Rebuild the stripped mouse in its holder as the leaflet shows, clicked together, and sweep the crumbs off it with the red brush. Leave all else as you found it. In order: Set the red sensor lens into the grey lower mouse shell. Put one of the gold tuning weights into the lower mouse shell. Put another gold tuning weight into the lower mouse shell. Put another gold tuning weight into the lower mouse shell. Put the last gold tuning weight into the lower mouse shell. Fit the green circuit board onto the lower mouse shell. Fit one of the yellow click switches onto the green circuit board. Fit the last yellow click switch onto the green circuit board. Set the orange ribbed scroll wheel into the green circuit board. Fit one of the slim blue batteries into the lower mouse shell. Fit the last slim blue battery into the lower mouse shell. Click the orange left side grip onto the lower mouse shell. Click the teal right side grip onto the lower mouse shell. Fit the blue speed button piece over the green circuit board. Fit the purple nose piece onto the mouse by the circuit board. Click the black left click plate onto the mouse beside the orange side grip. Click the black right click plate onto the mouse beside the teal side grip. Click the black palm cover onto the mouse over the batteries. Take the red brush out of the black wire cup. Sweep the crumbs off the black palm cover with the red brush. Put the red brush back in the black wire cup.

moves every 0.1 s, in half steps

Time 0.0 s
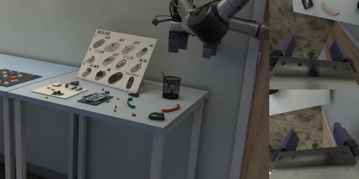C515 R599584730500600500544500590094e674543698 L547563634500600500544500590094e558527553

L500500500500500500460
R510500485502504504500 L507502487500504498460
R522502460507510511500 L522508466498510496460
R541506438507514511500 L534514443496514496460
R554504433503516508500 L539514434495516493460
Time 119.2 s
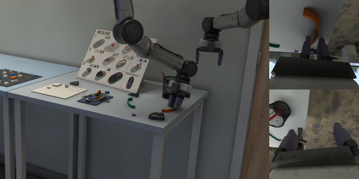C515 R592588699500600500600500492094e623514629 L550630654473591470576500434020e496548643

L500500498500500500480
hold
L500502500
hold
hold
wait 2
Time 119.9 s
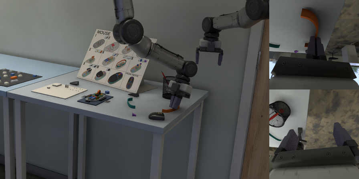C515 R592588699500600500600500492094e623514629 L550630654473591470576500434002e496548643

hold
hold
hold
L500478500
L498454500500498500500
L490438501500488500500
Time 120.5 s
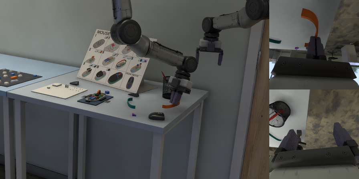C515 R592588699500600500600500492094e623514629 L550624654474592469577500436002e493549641

L475434505500474500500
L452456513500450500500
L432484519498426502500e436496457
L423498524498414502500
L423500526500412500500
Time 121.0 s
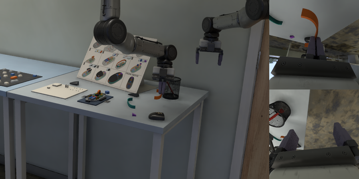C515 R592588699500600500600500492094e623514629 L534616659496591459600500491002e479548629

L425502524502414500500
L425502526502414500500
L425500528500414500500
L423500528500414500500
L423502528500416500500
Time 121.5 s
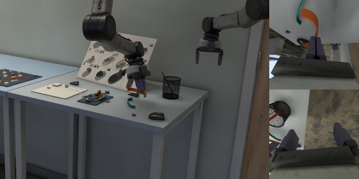C515 R592588699500600500600500492094e623514629 L513616666528591470574500567002e469542613

L422502530500416500500e489478457
L422500532500414502500e496480459
L420500534500414502500
L420500532502414500500
L420500532502414500500
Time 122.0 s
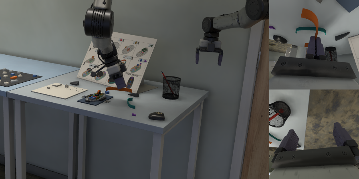C515 R592588699500600500600500492094e623514629 L491616674541591500501500600002e470537603

L418502531500416500500
L418502533500416502500
L418500533500414502500
L418500531500414500500
L422502530500420500500
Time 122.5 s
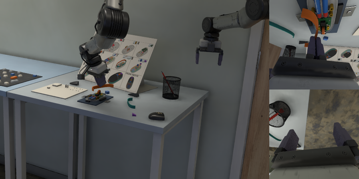C515 R592588699500600500600500492094e623514629 L467616683529591529428501569002e482537602

L431506527500430502500
L454522517500452502500
L477538512500474500500
L491534505
L500518504
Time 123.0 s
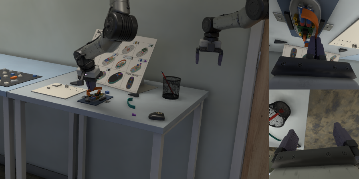C515 R592588699500600500600500492094e623514629 L458622686518591537410500543002e489540609

hold
L502502500
hold
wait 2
L500504500500500502500
L500508500502502502500
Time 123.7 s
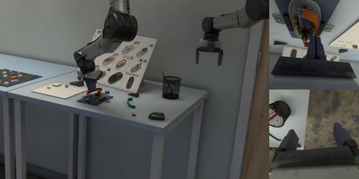C515 R592588699500600500600500492094e623514629 L458623686517591537410500543002e489540610

L500512500
L498514500
L500514502
L500514500
L500512500
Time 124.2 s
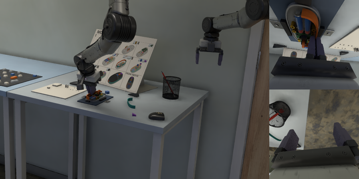C515 R592588699500600500600500492094e623514629 L458627686517591537410499544002e488541611

L498510500
L500510500
L500514500
L500518500e492502503
L500520500
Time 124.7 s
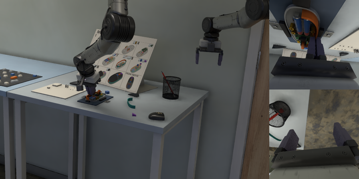C515 R592588699500600500600500492094e623514629 L458628686518591537410500544002e487541612

L502520498
hold
hold
L500510498
L500502498500500500510
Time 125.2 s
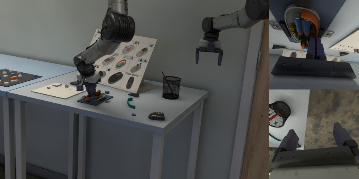C515 R592588699500600500600500492094e623514629 L458628686518591537410499544002e487541611

L500502498500500500507
hold
hold
hold
hold
L500478500
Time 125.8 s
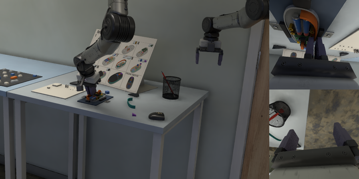C515 R592587699500600500600500492094e623514629 L458628686518591537410499544007e487541611

L502456500500504500513
L515452496500520500500
L527460489500542500500
L540476484500562500500
L546492481500574500500
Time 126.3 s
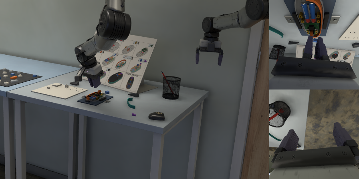C515 R592587699500600500600500492094e623514629 L464618684527591530427499568016e482538604

L551500477500578500500
L551502475500580500500
L549500477498580500500e431498509
L547500479498580498500e436502517
L545500477500580498500
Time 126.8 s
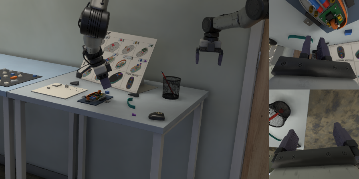C515 R592588699500600500600500492094e623514629 L477618678540592503494500600020e464537604

L547500477500580500500
L547500477500580500500
L545500479498580500500
L543500478498578500500
L541500478500578500500
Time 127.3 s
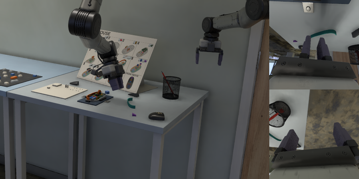C515 R592587699500600500600500492094e623514629 L490618672531592474565500576020e455540613

L541500478500578500500
L540500480498578500500
L536502484498570500500
L530508487500558500500
L519524492500534500500
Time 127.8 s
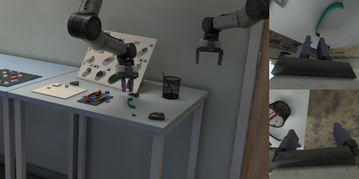C515 R592588699500600500600500492094e623514629 L500618667507591460598500517020e454544623

L508536497500514500500
L502526498
hold
L500500502
hold
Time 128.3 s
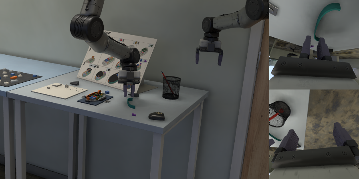C515 R592588699500600500600500492094e623514629 L501624666504591460599500511020e456545626

hold
hold
L500514500
L500526500500502500500
L500526502
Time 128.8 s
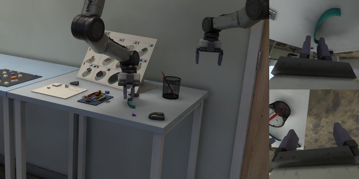C515 R592588699500600500600500492094e623514629 L501627666504591460599500510020e457545627

L500520500
L500514500
L500508500
L500504500
hold
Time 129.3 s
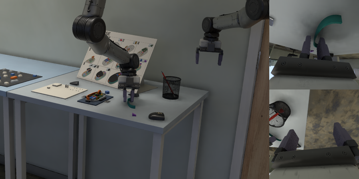C515 R592588699500600500600500492094e623514629 L501630666504591460599500510020e458546628

hold
L500500500500500500480
hold
L500502500
hold
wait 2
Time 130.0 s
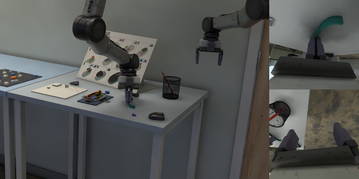C515 R592588699500600500600500492094e623514629 L501630666504591460599500510002e458546628

hold
hold
L500478500
L500454500
L496436500498490500500
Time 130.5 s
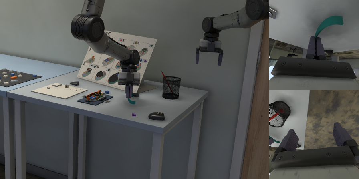C515 R592588699500600500600500492094e623514629 L501625666504592460599500511002e457545626

L490432503498476500500
L483456508500452500500
L475486511500430500500e495484457
L472498513500418500500e503484456
L470500515500418500500
